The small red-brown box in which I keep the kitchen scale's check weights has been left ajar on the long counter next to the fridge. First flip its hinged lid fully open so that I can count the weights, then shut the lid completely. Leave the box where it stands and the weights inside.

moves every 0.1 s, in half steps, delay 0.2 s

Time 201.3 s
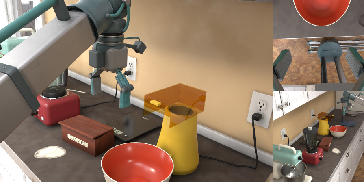C521 R487561397500600501570500429096e475515378

hold
R497500503501498498500
R492502508500494496500
R481506513500488489500
R471512522501480483500
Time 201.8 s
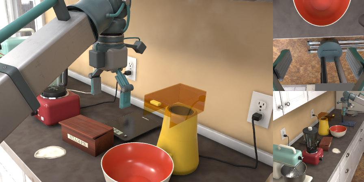C521 R487561398501600501571500429096e475515378

R459518528502474477500
R452524534501468472500
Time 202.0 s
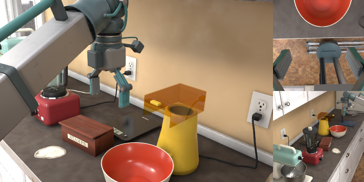C521 R486562399503600501572499431096e473516379

R449528536502464470500
R446530537502462470497
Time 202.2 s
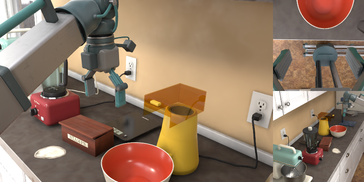C521 R483563401509600502577495436096e468517380

R446532537502462470500
R446532537503464469490
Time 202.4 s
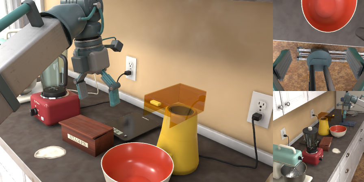C521 R479565404517599504582488444096e460520381

R449534536503464469500
R449536536503464469489
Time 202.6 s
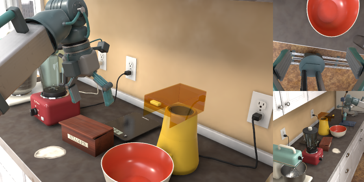C521 R475568407525597506586481453096e452523382

R452538535503462469500
R449538536503462469487
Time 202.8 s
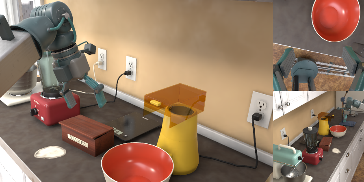C521 R470571410533594510589473462086e444527382

R450538535503462469500
R451538537502464470485
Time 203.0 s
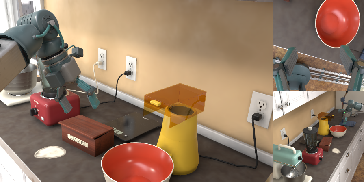C521 R466574413540591515589465472078e437532382

R453538536502464470500
R453540538502464470487
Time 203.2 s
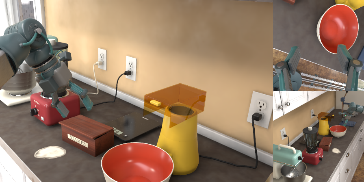C521 R462577416546587520589457481068e430537382

R451542537503462469500
R453542536503462469491
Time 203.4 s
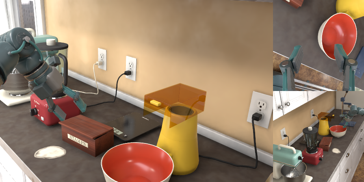C521 R458580419551582525586450490058e424541381

R453542536503462469500
R455544537503464469495
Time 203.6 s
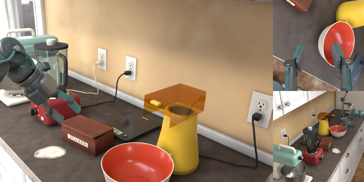C521 R454584422555577531582443498050e419547381

R456544540503464469500
R458546540502462470500
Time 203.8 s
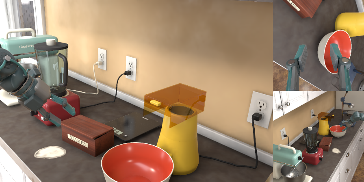C521 R450587425558572538576435507044e414553379

R460546541502462470500
R462546542502462470500
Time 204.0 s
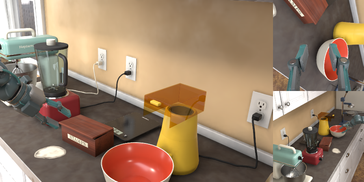C521 R446591428560566545568428514040e410559378

R464548543503462469500
R469548545501462468500
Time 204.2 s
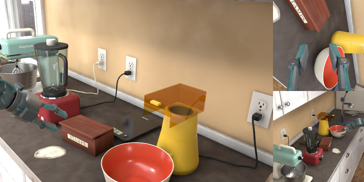C521 R443595432560561552560423520040e407565378

R477546547502464470500
R487542549501466472500
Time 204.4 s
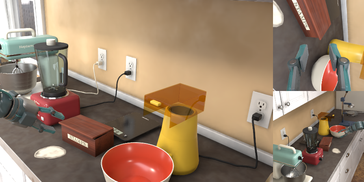C521 R440599435560555559550418526040e405571377

R495534541501472478500
R502524529501480483500
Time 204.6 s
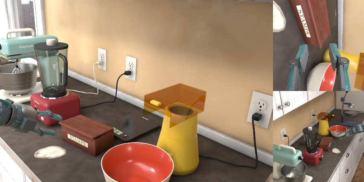C521 R438603439558549565540413530040e404577377

R505512518502488490500
hold
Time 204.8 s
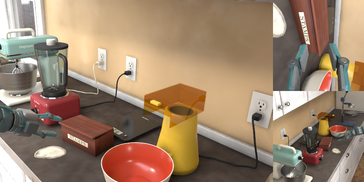C521 R437606443555545570530411533040e405581378

hold
hold
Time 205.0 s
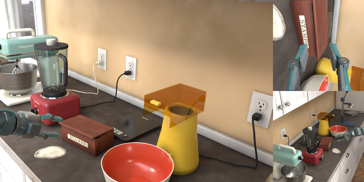C521 R437607445554542573525409534040e405584379

R500500500
hold
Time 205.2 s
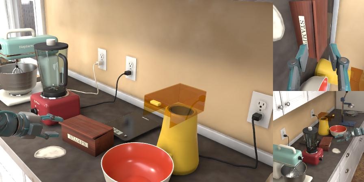C521 R438607445553542574525409534040e406584379

R501502503
R508506508
R517514516
R531524529
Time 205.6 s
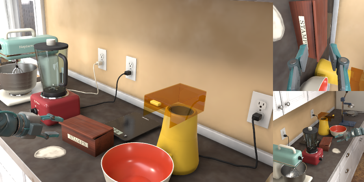C521 R438608446553542574525409534040e406584379

R541532540500500500486
R545536546
